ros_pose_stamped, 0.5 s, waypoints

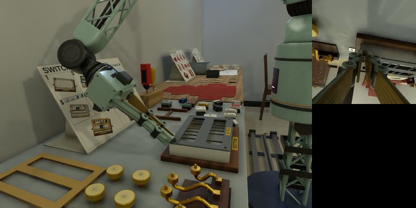R 479 655 67, -76 -3 -64, 5 -100 -1, 7. Base. Camera 291 1153 304, 37 -89 -26, -93 -38 -5
pose: {position: {x: 0.4786, y: 0.6554, z: 0.0668}, orientation: {x: 0.906, y: 0.027, z: -0.421, w: 0.006}}
gripper: {position: 0.0072}
base: {forward: 0.0000, left: 0.0000, turn_left: 0.000}

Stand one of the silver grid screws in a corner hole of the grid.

pose: {position: {x: 0.4776, y: 0.6557, z: 0.0793}, orientation: {x: 0.939, y: 0.027, z: -0.343, w: 0.004}}
gripper: {position: 0.0049}
